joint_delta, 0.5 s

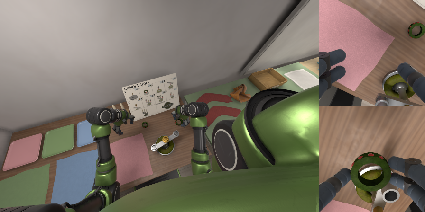R joints 18 -20 140 27 -91 141, 352 -258 186, -2 -1 -100, -87 -49 2, 45, tips 0 -34 146, 12 28 146, -12 28 146. L joints -16 -1 131 29 -102 146, 409 72 233, -4 1 -100, 44 -90 -3, 65, tips 0 42 146, 12 -40 147, -12 -41 147. Torso joints 657. Base. Head -20 58. Camera 97 -24 889, 50 -18 -85, -34 -94 0

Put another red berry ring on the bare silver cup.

R451406551480554523485t500511498i500491498m500492498 L638630354499508460501t500500500i500500500m500499500 B500500500 E499500
